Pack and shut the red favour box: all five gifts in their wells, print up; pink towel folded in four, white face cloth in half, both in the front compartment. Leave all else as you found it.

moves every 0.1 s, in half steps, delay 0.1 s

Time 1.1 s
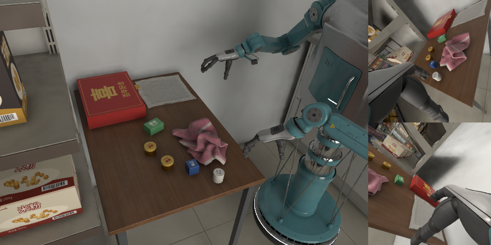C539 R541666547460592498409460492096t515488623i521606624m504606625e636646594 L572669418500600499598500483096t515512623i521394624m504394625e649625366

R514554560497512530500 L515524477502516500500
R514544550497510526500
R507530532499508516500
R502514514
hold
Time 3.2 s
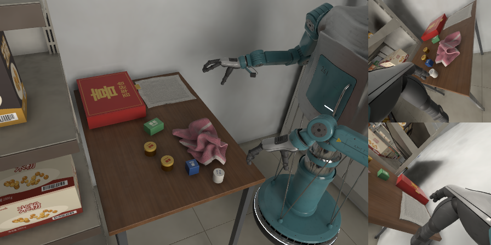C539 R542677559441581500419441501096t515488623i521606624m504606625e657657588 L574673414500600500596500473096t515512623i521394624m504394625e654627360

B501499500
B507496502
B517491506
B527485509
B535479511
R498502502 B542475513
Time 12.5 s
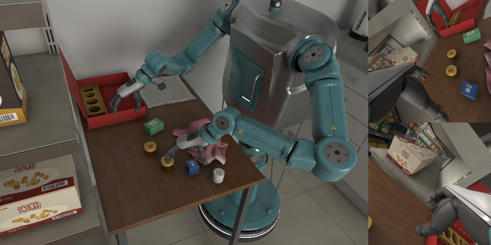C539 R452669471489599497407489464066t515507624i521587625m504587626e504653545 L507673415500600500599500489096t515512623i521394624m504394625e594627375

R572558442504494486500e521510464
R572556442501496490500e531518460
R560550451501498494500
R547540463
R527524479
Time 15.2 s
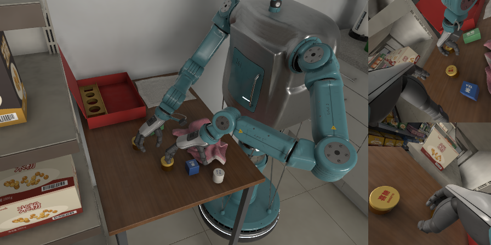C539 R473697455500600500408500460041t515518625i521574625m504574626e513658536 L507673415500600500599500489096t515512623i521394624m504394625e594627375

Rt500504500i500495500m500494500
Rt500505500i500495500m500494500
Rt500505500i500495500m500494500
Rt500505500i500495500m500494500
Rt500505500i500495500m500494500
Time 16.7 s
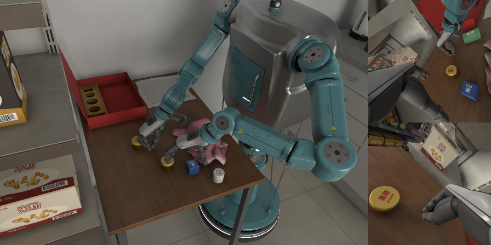C539 R473697454500600500408500460000t515539624i521551626m504550625e513658536 L507673415500600500599500489096t515512623i521394624m504394625e594627375

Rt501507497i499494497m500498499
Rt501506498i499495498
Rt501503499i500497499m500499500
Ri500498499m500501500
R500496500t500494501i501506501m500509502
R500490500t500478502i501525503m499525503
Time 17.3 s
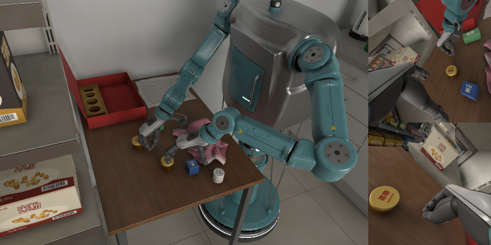C539 R473697455500600500408500460000t515541624i521551625m504550625e513658536 L507673415500600500599500489096t515512623i521394624m504394625e594627375

R500486500t500466501i501532501m500534501
R500484500i499524499m500525499
R500482500t500483498i499517497
R500482500m500507499
R498482500
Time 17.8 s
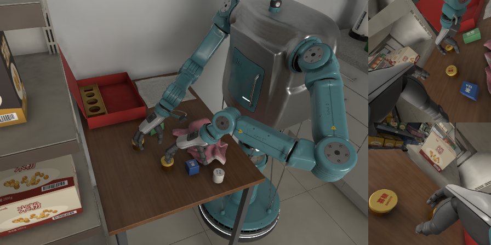C539 R473693455500600500408500460061t515508625i521584626m504583626e512657535 L507673415500600500599500489096t515512623i521394624m504394625e594627375

R498484502
R494486503
R487488508
R478490513
R474494517
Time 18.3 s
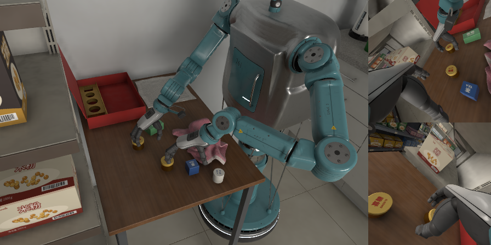C539 R471689456500600500408500460066t515507624i521588625m504587626e511656535 L507673415500600500599500489096t515512623i521394624m504394625e594627375

R472494519
R472494519500502500500e482490516
R472494519
R472494519
R474494515
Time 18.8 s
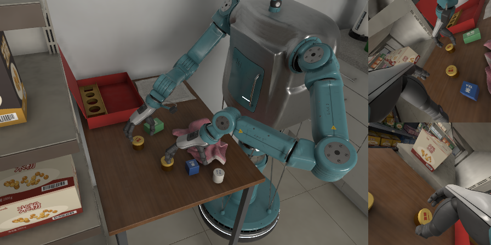C539 R464687460501600500408500461066t515507624i521588625m504587626e507654539 L507673415500600500599500489096t515512623i521394624m504394625e594627375

R480496512500500502500
R489498507
hold
hold
hold
R500514500t500502501i500497501m500498500
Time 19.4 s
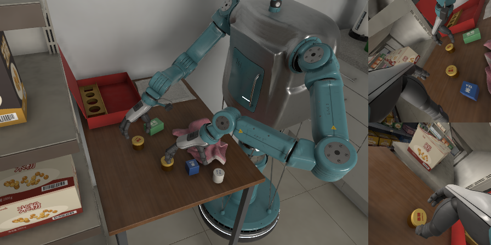C539 R460687463500600500408500461066t515507624i521588625m504587626e505654541 L507673415500600500599500489096t515512623i521394624m504394625e594627375

R500528500
R500538500t500502500i500498500
R500538498
R502534500
R502524500
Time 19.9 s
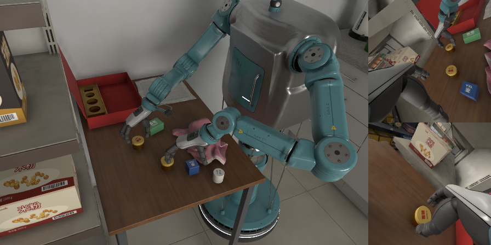C539 R460693462500600500408500461061t515509624i521585625m504585626e507655541 L507673415500600500599500489096t515512623i521394624m504394625e594627375

R500512500
hold
hold
hold
Rt500505500i500494500m500495500
hold
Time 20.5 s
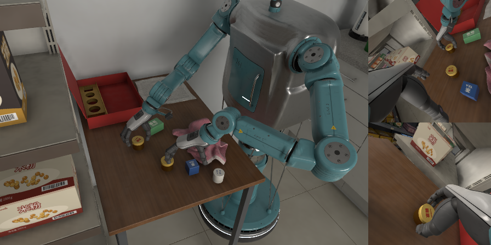C539 R460697463500600500408500461061t515509624i521585625m504585626e508656541 L507673415500600500599500489096t515512623i521394624m504394625e594627375

Rt500505500m500495500
Rt500504500i500495500m500495500
Rt500504500i500495500m500494500
Rt500504500i500495500m500494500
Rt500504500i500495500m500494500
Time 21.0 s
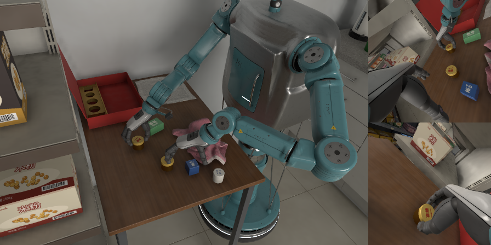C539 R460697463500600500408500461046t515516624i521576625m504576626e508656541 L507673415500600500599500489096t515512623i521394624m504394625e594627375

Rt500499500i500501500m500497500
Rt500504500i500498500m500499499
Rt501510499i500495499m500498499
Rt501515498i500492499m500497499
Rt501513498m500496499
Rt501514498i500491499m500494499
hold
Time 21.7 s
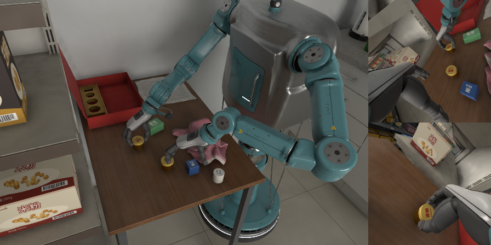C539 R460697463500600500408500461041t515518624i522574626m504574626e508656541 L507673415500600500599500489096t515512623i521394624m504394625e594627375

hold
Ri499491498
hold
R500498502 L498500504t500498501i500502501m500503500
R499478506 L489502523498508502500t500492501i500508501m500508500
R496452514 L480504548494514503500t500489501i500511501m500512500
R493434525 L471506571489520505500t500488500i500513500m500512500
R489428537 L463508584487526506500t500494500i500504500m500501500
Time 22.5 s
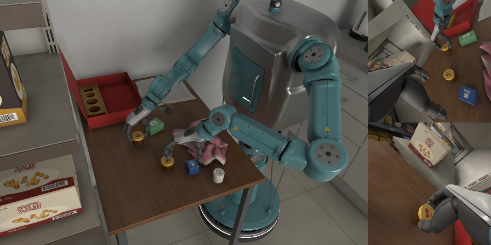C539 R460690465500600500408500461041t515517624i521573625m504574626e507655542 L504674422498600497598501482084t515503624i521404626m504403625e591629376

R485438553 L461510590487528506500t500494500i500503500m500502500
R482456568502500498500e479488554 L461508592487528506500i500502500m500502500
R478474582e486490569 L460508594489528507500i500504500m500505500
R475484592e494492578 L460508594489528507500m500505500
R474490596e502492583 L460508594487528506500t500495500i500502500m500501500
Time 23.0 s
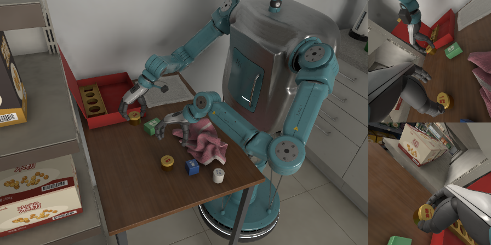C539 R455678482500600500408500461041t515517624i521573625m504574626e502652554 L494676446490599487591503458071t515496624i521410625m504409625e572637387

R474490596 L460508594487528506500t500490500i500505500m500502500
R474490596 L460508594489530507500t499500500i500501500
R474488594500500500500 L460510592489530507500t500503500i500499500
R474488594t500514498 L461512590489526507500i500498500m500501500e442494565
R475490590 L463516590489524507500e445492568
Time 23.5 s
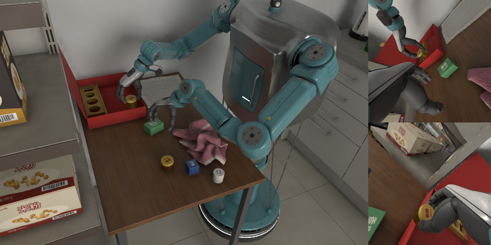C539 R448675507500600500408500460041t515517624i521573625m504574626e504649576 L482678470481596480576502435067t515493624i521412625m504411625e554639404

R478492578 L463524584491520505500t500501500
R484492561 L466534576494514503500
R492494535 L472540561498508504500
L480538546
L491524523
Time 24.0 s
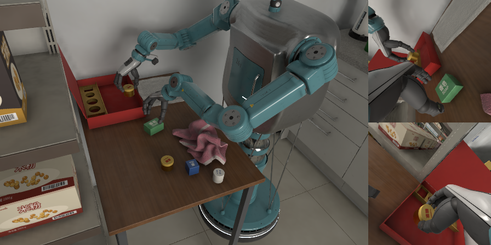C539 R444673523500600500408500460041t515517624i521573625m504574626e506644590 L474686490475594477567500425068t515495624i521412625m504411625e543639422

L497508508
hold
hold
L502512500t500498500i500502500m500503500
L504528500t500496500m500501500
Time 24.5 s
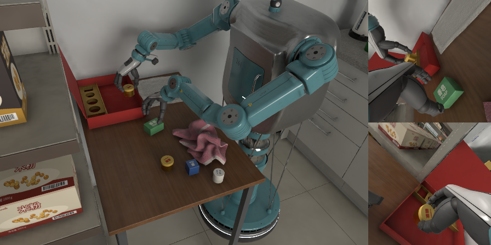C539 R444673522500600500408500461041t515517624i521573625m504574626e506644590 L473688492474594477567500425068t515495624i521412625m504411625e543640426

R500500500 L504536500500498498500t500498500m500502500
L504536500t500496500i500502500
L502532500t499500500i500501500
L500524500
L500514498t500501500
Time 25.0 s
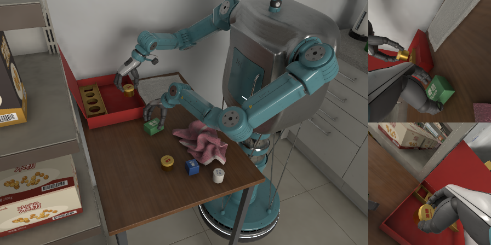C539 R444673522500600500408500461041t515517624i521573625m504574626e506644590 L473697492475594477567500426062t515491624i521415625m504414625e545644427

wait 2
L500500500
hold
Lt500495500i500505500m500505500
hold
Li500505500m500505500
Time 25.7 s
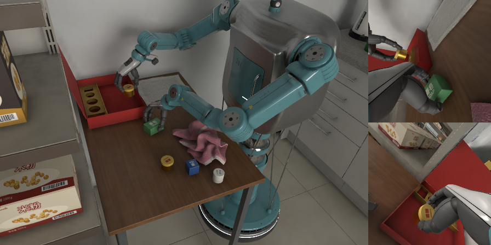C539 R444673522500600500408500461041t515517624i521573625m504574626e506644590 L473698491475594477567500426059t515490624i521417625m504416625e545644428

Lt500496500i500505500m500505500
Lt500496500i500505500m500505500
Lt500496500i500505500m500505500
Lt500502500i500505500m500505500
Lt500501500i500501500m500501500
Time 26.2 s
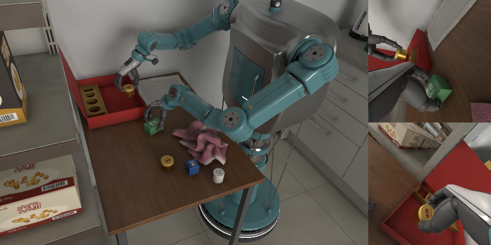C539 R444673522500600500408500461041t515517624i521573625m504574626e506644590 L473698492475594477567500426048t515486625i521423626m504423626e545644428

Lt500494499i500503499m500501499
Lt501487499i500504499m500501499
Lt501484498i500507499m500504499
Lt501486498
Li500509499m500506499
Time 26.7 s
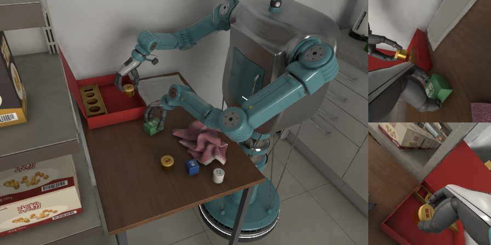C539 R444673522500600500408500461041t515517624i521573625m504574626e506644590 L473698491475594477567500426046t515484624i521424625m504423625e545644428

hold
hold
R477502505500508502500 L499472494
R454504512499518506500 L498442484
R434506516499528508500 L495422471
R423508519499532510500 L495420457498500500500e488460454
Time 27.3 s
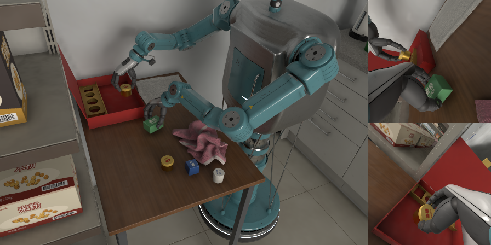C539 R439674524498600500406499466041t515517624i521573625m504574626e506644588 L473693490475594477567500426045t516485624i521425625m504424625e545642425

R415508518499534512500 L494436437496498500500e494462447
R413508520499536512500 L492462418494498497500e505470442
R415508520501536512500 L490482402494496497500e515476441
R415508520501534512500 L487492394494496497500
R421512519501532512500 L487496390492496497500
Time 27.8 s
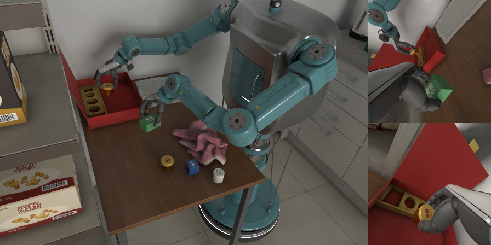C539 R417676529490599501401490497041t515517624i521573625m504574626e500645577 L472679472476594474569497427045t516485624i521425625m504424625e545634411

R428518515499530510500 L487496390492496497500
R442530509499522508500 L487496390492496497500
R459542503501512506500 L487496390492496497500
R476544499 L489496390492496497500
R486540496500502502500 L489496390492496497500
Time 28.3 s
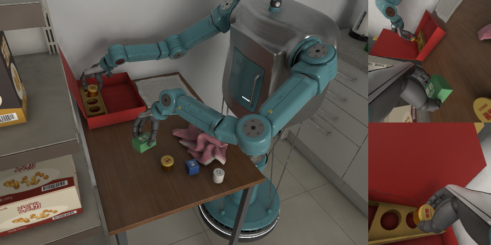C539 R400682532483599503403483519041t515517624i521573625m504574626e494643564 L468678442480592467571490430045t516485624i521425625m504424625e552629398

R493522495 L489496392492496497500
R498508498 L487498392494496497500
L487498392494496497500e511478477
L489496394492496497500e508478481
L491496408e505482489
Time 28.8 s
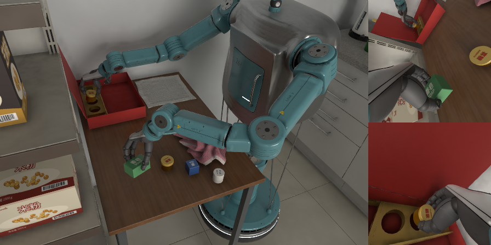C539 R398688531483598504404482519041t515517624i521573625m504574626e494643561 L466678416483591462573485433045t516485624i521424625m504424625e556624390

L491496426494498499500
L495498459
L499500488
L500500500
hold
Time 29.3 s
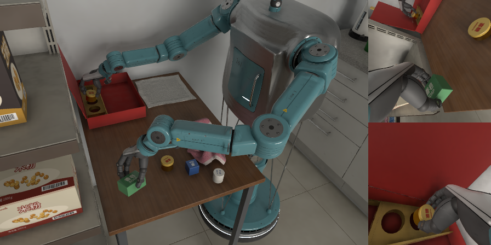C539 R398688531483598504404482520041t515517624i521573625m504574626e494643561 L464677397485589457574481435045t516485624i521424625m504424625e557621388

hold
R500508502
R500516502
R502518502
R502512500 Lt499486498
R504508499
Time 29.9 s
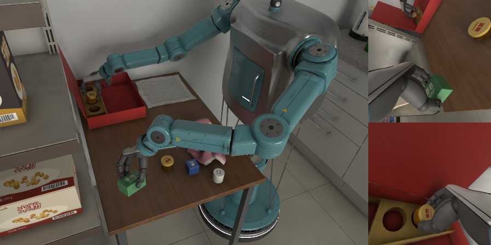C539 R398691532483598504404482520041t515517624i521573625m504574626e495643560 L464677397485589457574481435045t516485624i521424625m504424625e557621389

R504506499t502514498i499492499m501495499
R502506500
R500508500
R500512500
R500512500
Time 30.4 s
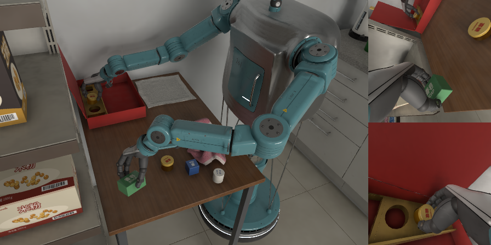C539 R398693531483598503404482520042t515517625i521574626m504574626e495644560 L464677397485589457574481435045t515484624i521425625m504424625e557621389

hold
hold
Lt501487499
hold
hold
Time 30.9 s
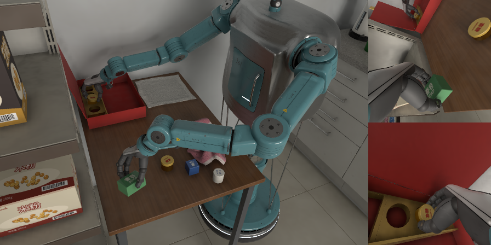C539 R398694531483598504404482519042t516517625i521574626m504574626e495644560 L464677397485589457574481435045t515485624i521425625m504424625e557621389

R498500500t500507499i500496499m500497499
R496498501t499500500i500499500m500499500
Rt500499500i500501500m500501500
R496494500t500499500i500502500m500502500
R498484502t500499500i500503500m500503500
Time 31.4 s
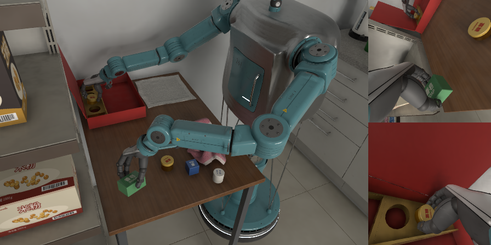C539 R398694532483598503404482520045t515515625i521575626m504575626e495644559 L464677397485589457574481435045t515485625i521425625m504424625e557621389

R498472500t500497500i500503500m500503500
R500458498t500493500i500508500m500508500
R507448495500498500500t500495500
R524454483502492498500t500497500e503500527 Lt502486498
R544468467502484498500
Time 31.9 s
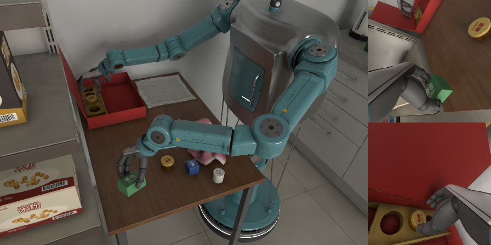C539 R399684531482598503403482518058t515510625i521583626m504583626e494643561 L464677397485589457574481435045t515485625i521425625m504424625e557621389

R565482450502476498500
R578492439502472496500
R585498432503470494500
R587500432502468496500
R587500432500468496500
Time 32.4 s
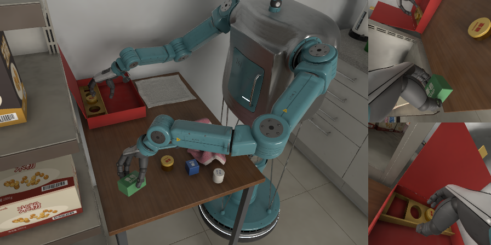C539 R417680516484599502401484495059t515510625i521584626m504584626e499648568 L464677397485589457574481435045t516485625i521425625m504424625e557621388

R587500432500468496500e515514510
R587500430503468494500e512510503
R587500432503468494500
R587500430502468496500
R587500432502468496500 Lt499486498
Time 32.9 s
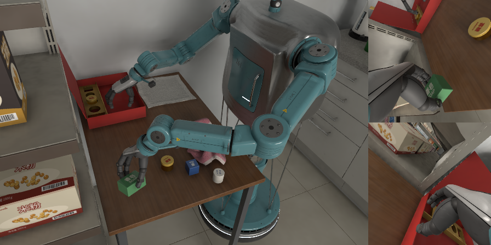C539 R441680498487599500407487466059t515510625i521584626m504584626e504652570 L464677397485589457574481435045t516485625i521425625m504424625e557621388

R585500432502468496500
R587500430500468496500
R587500432500470496500
R587498432502470496500e502506468
R585498432503468494500
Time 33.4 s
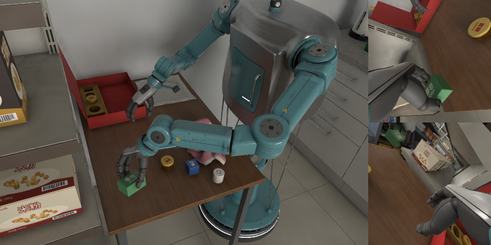C539 R464680480490599498420490441059t515510625i521584626m504584626e507656564 L464677397485589457574481435045t515485625i521425625m504424625e557621388

R585498432503468494500
R587498430502468496500
R587500430502468496500
R587500432500468496500
R585500432500468496500
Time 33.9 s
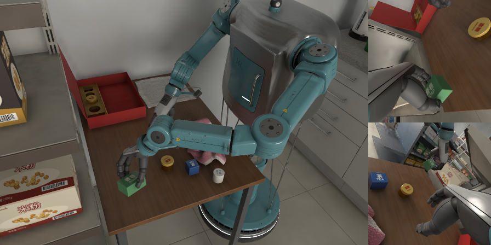C539 R487680462494600499440495420059t515510625i521584626m504584626e508657552 L464677397485589457574481435045t515485625i521425625m504424625e557621388

R585498432502468496500
R587498432502470496500
R587498432500470496500
R587498432500468496500
R585498430502468496500e510484435
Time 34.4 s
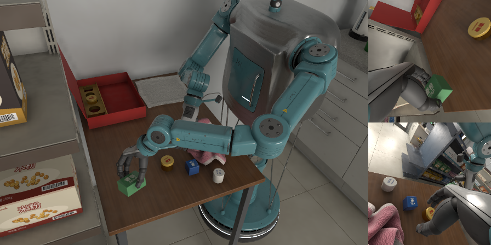C539 R511680444497600499465498406059t515510625i521584626m504584626e512658537 L464677397485589457574481435045t515485625i521425625m504424625e557621388

R587502430502470496500e494468435
R583512434500476498500e483458440
R578522441500482498500e485456444
R565532450500488498500e494462451
R549532462e501470460
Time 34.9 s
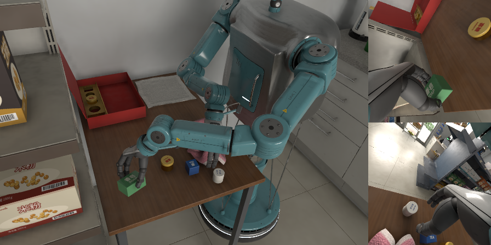C539 R533683427499600501487500401059t515510625i521584626m504584626e512649520 L464677397485589457574481435045t515484625i521425625m504424625e557621388

R527522479e500484480
R509508493498500498500
hold
hold
Lt501486498i499509498
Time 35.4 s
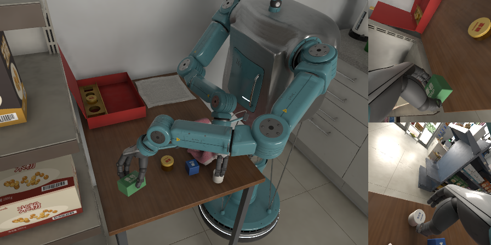C539 R537687423500600500488500401059t515510625i521584626m504584626e512645514 L464677397485589457574481435045t515484625i521425625m504424625e557621388

R500506500t500502500m500499500
R502520498t500506500i500497500m500498499e492492499
R502532498t500503500i500498500e492490497
R500536498t500503500
R502534500t500499500i500499500m500499500
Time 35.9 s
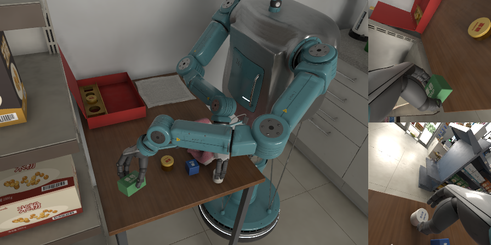C539 R538691423500600500488500401053t515514625i521582626m504582625e511644514 L464677397485589457574481435045t515485625i521425625m504424625e557621388

R502530500
R500520500
hold
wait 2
Rt500505500i500495500m500495500
hold
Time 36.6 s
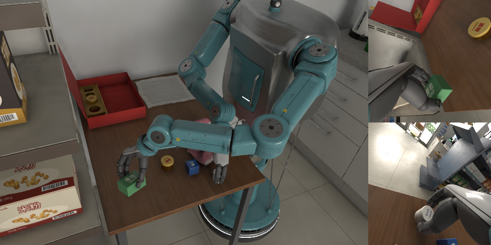C539 R538697423500600500488500401053t515513625i521581626m504581625e513646514 L464677397485589457574481435045t515485625i521425625m504424625e557621388

Ri500495500m500495500
Rt500504500i500494500m500495500
Rt500504500i500494500m500495500
Rt500504500i500494500m500495500
Rt500505500i500494500m500495500
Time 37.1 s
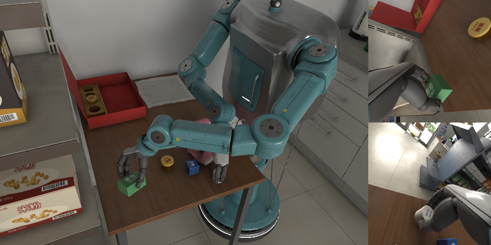C539 R538697423500600500488500401039t515519625i521573626m504573625e513646514 L464677397485589457574481435045t515485625i521425625m504424625e557621388

Rt500502500i500497500m500495500
Rt500500499i500499499m500495500
Rt500506499i500496499m500499500
Rt501512498i500493498m500499499
Rt501513498
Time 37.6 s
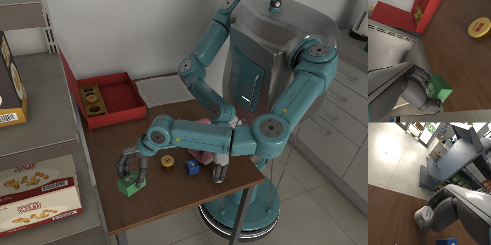C539 R538697423500600500488500401034t515520625i521569625m504569626e513646514 L464677397485589457574481435045t515485625i521425625m504424625e557621388

Rm500498499
Ri500493499m500497499
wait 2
R500478500t500511498i499492498
R500454500t500512498
R500434500
R500428500t501513498i500491498m500496499e471462486
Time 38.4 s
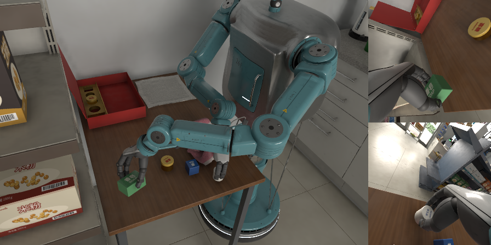C539 R538694422500600500488500401033t515521624i521569626m504570625e511645514 L464677397485589457574481435045t515485625i521425625m504424625e557621388

R500432500t502514497e466450484
R500444500i500490498e475458487
R502466500
hold
hold
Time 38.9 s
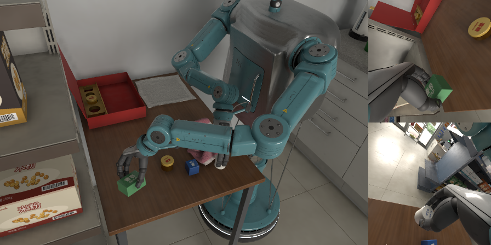C539 R538677423500600500488500401033t515522624i521569626m504570625e506636511 L464677397485589457574481435045t515485625i521425625m504424625e557621388

hold
B500497495
Lt499486498 B501486481
B503472463
B504462449
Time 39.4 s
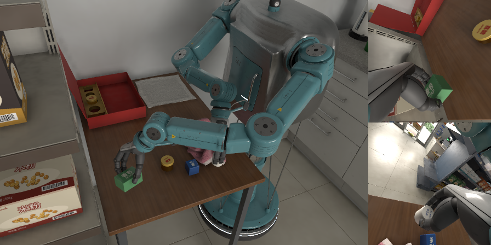C539 R534677427499600501485500401033t515522624i521569626m504570625e505636515 L459677405483589458571482432045t515485625i521425625m504424625e553621391

B504458444
B504461449
B503471461
B502485479
B502492488
